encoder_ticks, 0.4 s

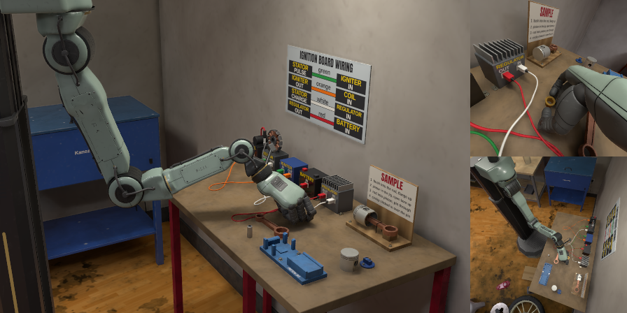R joints 6 11 102 -18 -73 57, 680 -98 -1, 32 18 -93, 54 -84 2, 19, tips 22 29 128, 23 83 130, 8 52 89, -13 48 80. Torso joints 564. Base. Camera 217 -1505 734, 18 92 -35, 98 -19 0
2117,2178,3203,1844,1212,2699,19,22,29,128,23,83,130,8,52,89,-13,48,80,564,0,0,2048

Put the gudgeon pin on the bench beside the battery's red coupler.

2117,2191,3242,1848,1164,2682,19,22,30,128,23,83,130,8,52,89,-13,48,80,564,0,0,2048
